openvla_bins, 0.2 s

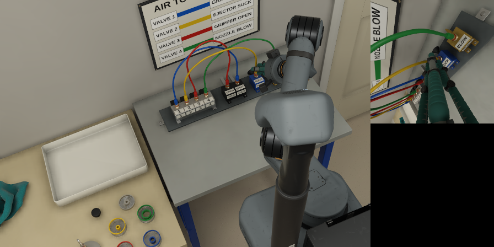R 275 -205 1710, -32 -12 94, 95 -1 32, 18. Base. Camera 1403, -13 -57 -81

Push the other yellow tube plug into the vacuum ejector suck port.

128 128 128 128 128 128 56 128 128 128
